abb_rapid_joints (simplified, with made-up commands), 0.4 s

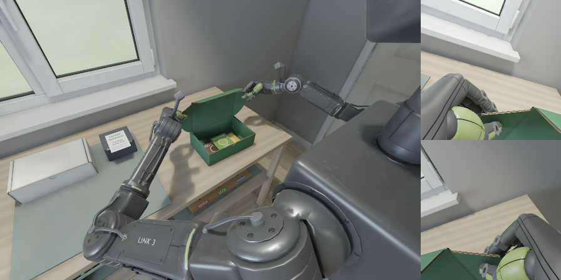R joints 26 54 -19 100 65 -41 63, 581 -280 965, 34 76 -55, 91 -41 -1, 0, tips 15 37 124, 21 49 125, 5 53 125, -13 55 122, -28 49 110. L joints 53 34 -58 100 31 -44 102, 598 28 965, 25 -80 -54, -96 -29 -1, 0, tips 15 -39 124, 21 -52 124, 4 -54 126, -13 -58 122, -28 -50 110. Torso joints 404. Base. Camera 30 326 1425, 58 -45 -68, -59 -80 2
T_ROB_R: MoveAbsJ [25.7,54.1,-19.3,99.6,64.8,-41.5,62.6], v10, fine, tool0;
T_ROB_R: g_MoveTo 0.0;
T_ROB_R: Set_thumb [15.0,37.1,124.1];
T_ROB_R: Set_index [21.2,49.3,125.3];
T_ROB_R: Set_middle [4.5,52.6,125.2];
T_ROB_R: Set_ring [-13.2,54.9,122.2];
T_ROB_R: Set_little [-27.9,49.3,109.6];
T_ROB_L: MoveAbsJ [52.5,34.3,-58.0,100.2,30.6,-44.1,101.8], v10, fine, tool0;
T_ROB_L: g_MoveTo 0.0;
T_ROB_L: Set_thumb [14.8,-39.4,124.3];
T_ROB_L: Set_index [20.6,-52.3,124.3];
T_ROB_L: Set_middle [3.7,-54.0,126.4];
T_ROB_L: Set_ring [-12.5,-58.0,121.6];
T_ROB_L: Set_little [-27.8,-49.9,109.7];
Set_torso [404.2];
Set_base [0.0,0.0,0.0];

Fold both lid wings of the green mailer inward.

T_ROB_R: MoveAbsJ [18.9,47.2,-14.3,112.6,30.5,-53.2,93.8], v150, fine, tool0;
T_ROB_R: Set_thumb [17.8,50.9,119.1];
T_ROB_R: Set_index [20.1,43.2,122.3];
T_ROB_R: Set_middle [4.7,49.4,123.7];
T_ROB_R: Set_ring [-12.3,50.3,120.3];
T_ROB_R: Set_little [-27.8,49.2,109.6];
T_ROB_L: MoveAbsJ [46.7,26.8,-55.6,107.3,6.6,-65.5,120.2], v80, fine, tool0;
T_ROB_L: Set_thumb [16.1,-53.0,119.6];
T_ROB_L: Set_index [20.6,-48.1,123.1];
T_ROB_L: Set_middle [4.6,-45.1,122.5];
T_ROB_L: Set_ring [-12.5,-56.0,121.1];
T_ROB_L: Set_little [-27.8,-49.8,109.7];
Set_torso [405.2];
